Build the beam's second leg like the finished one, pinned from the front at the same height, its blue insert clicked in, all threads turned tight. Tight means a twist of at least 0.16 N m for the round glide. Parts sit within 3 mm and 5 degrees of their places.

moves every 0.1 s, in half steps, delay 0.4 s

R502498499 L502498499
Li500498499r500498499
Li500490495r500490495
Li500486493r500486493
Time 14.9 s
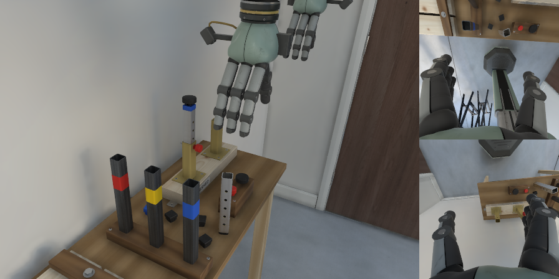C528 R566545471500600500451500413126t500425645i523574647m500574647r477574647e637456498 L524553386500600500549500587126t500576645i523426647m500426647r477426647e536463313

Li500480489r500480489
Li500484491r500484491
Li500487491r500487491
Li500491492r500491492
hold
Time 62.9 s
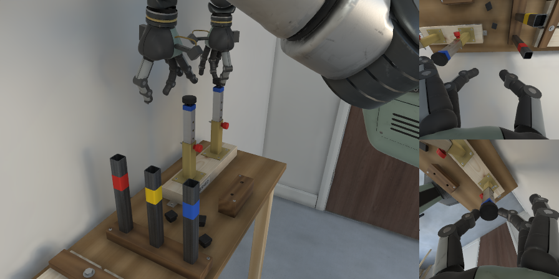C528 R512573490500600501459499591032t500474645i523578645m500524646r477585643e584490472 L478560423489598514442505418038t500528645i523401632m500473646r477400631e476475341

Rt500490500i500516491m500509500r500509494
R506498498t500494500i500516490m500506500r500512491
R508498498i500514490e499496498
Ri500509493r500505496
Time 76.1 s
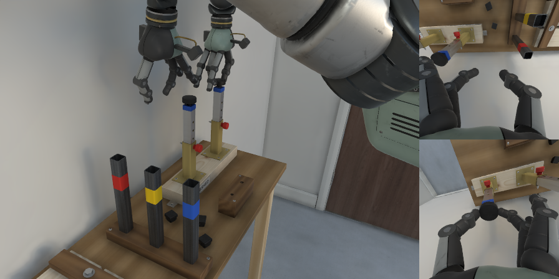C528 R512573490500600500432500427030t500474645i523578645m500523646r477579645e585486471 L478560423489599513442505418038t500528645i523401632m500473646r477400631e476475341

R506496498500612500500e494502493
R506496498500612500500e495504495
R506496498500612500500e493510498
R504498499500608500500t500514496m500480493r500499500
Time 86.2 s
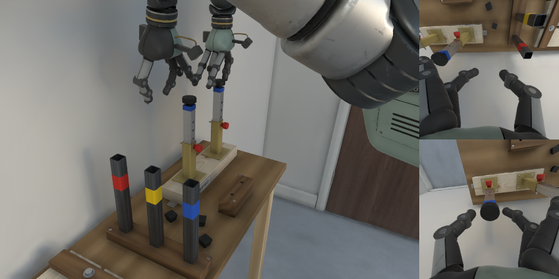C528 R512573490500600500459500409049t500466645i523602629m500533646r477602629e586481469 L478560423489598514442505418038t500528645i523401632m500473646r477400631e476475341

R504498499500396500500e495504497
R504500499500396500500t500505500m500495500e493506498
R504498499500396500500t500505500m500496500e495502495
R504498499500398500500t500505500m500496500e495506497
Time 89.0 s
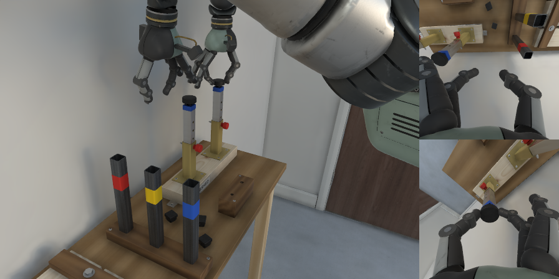C528 R512574489500600500404500473029t500476644i523577645m500523646r477582643e585487471 L478560423489598514442505418038t500528645i523401632m500473646r477400631e476475341

R509498504502556499500e496500495 L506498500500500500500
R509498504502558499500e493498491
R509498504502556499500e493504496 L504498499
R510498507500538500500
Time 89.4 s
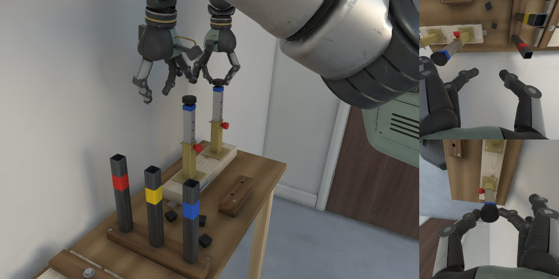C528 R512574489499600500407499537029t500476644i523577645m500523646r477578645e585487472 L478560423489599514442505418038t500528645i523401632m500473646r477400631e476475341

R513498509
hold
hold
Rt500513496m500477491
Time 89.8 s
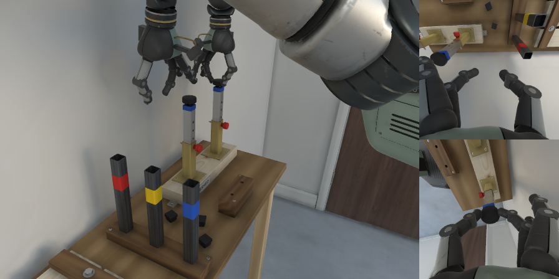C528 R511574488499600500425499566027t500478644i523577645m500523646r477578645e585487471 L478560422490599514442505418038t500528645i523401632m500473646r477400631e476475341

Rt500505499m500491498
Rt500499500m500500501
Rm500501500
hold
Rt500500499m500500499
Rt500499499m500500499
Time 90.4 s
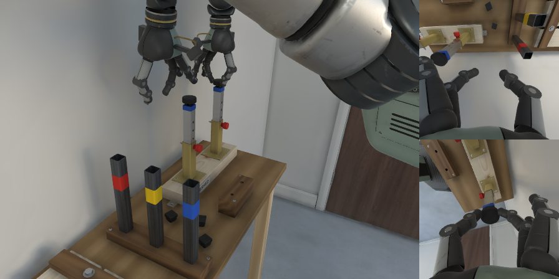C528 R511574488499600500426500568027t500478644i523577645m500523646r477578645e585487471 L478561423490599514442505418038t500528645i523401632m500473646r477400631e476475341

Rt500494500i500507497m500505499r500507497
Rt500488500i500516491m500509499r500515492
Rt500487501i500517491m500509500r500517490
R504498499500500500500t500492501i500516490m500505501r500515490
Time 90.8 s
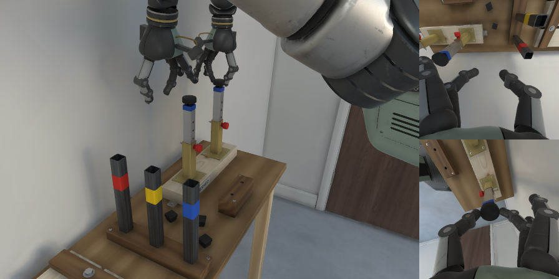C528 R512574490499600500427499569033t500475644i523577645m500526647r477578645e586487472 L478560423489599513442505418038t500528645i523401632m500473646r477400631e476475341

Ri500511491r500511491
R504496499i500507494r500508494
R506482498r500505496
R506464498
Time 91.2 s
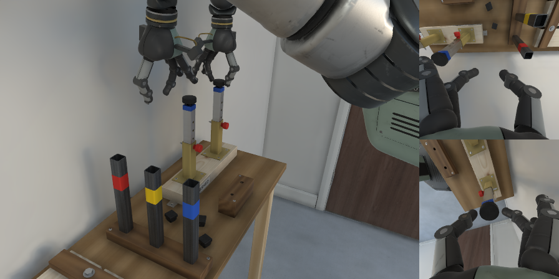C528 R512574490500600500427500568049t500467644i523590639m500533646r477590639e585487472 L478560423490599514442505418038t500528645i523401632m500473646r477400631e476475341

R515450494i500504496e509466489
R527444486e523452494
R544444478r500501499e541448505 L504496499
R554450470r500502498e551448511
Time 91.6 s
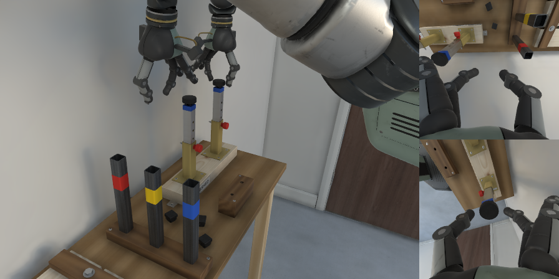C528 R512572490500600500427500568054t500463645i523598633m500535647r477602630e585486471 L478560423489599513442505418038t500528645i523401632m500473646r477400631e476475341

R551460475e546456508
R539472483
R520486488
hold
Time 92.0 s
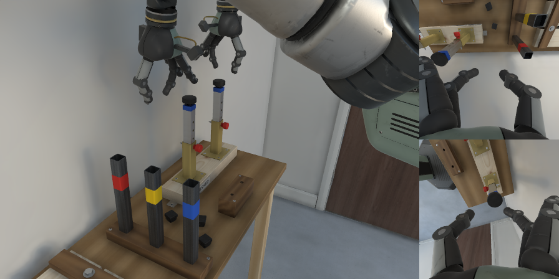C528 R517561487500600501427499568054t500463645i523598633m500535647r477601631e591477471 L478560423490599514442505418038t500528645i523401632m500473646r477400631e476475341

R502498499
hold
hold
hold
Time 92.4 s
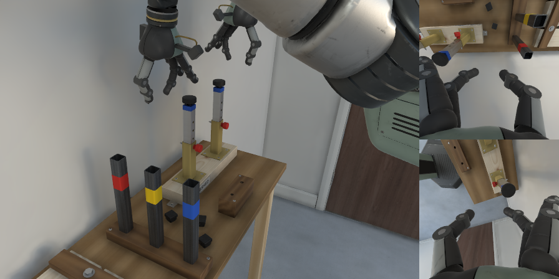C528 R525555483499600500427499569054t500463645i523598633m500535647r477601631e600469473 L478560423489599514442505418038t500528645i523401632m500473646r477400631e476475341

hold
hold
hold
hold
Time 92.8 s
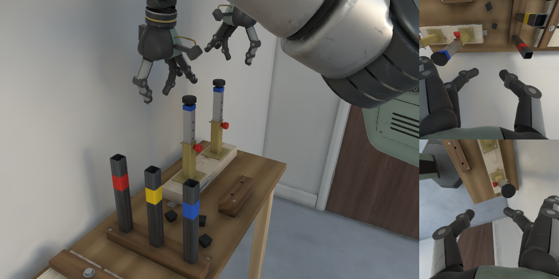C528 R524555483500600500427500568054t500463645i523598633m500535647r477601631e600469473 L478560423490599513442505418038t500528645i523401632m500473646r477400631e476475341

hold
hold
hold
hold
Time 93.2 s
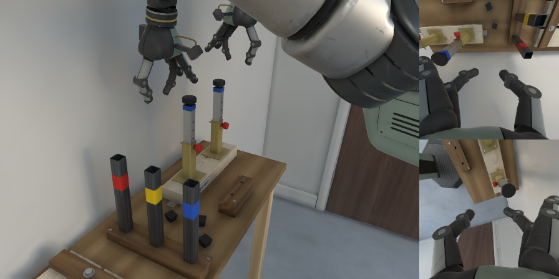C528 R524555483500600500427500568054t500463645i523598633m500535647r477601631e600469473 L478560423489599514442505418038t500528645i523401632m500473646r477400631e476475341

hold
hold
hold
hold
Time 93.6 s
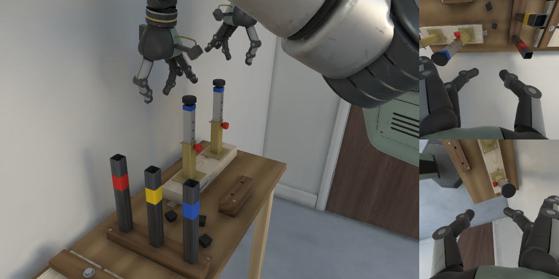C528 R524555483500600500427500568054t500463645i523598633m500535647r477601631e600469473 L478560423489599514442505418038t500528645i523401632m500473646r477400631e476475341

done
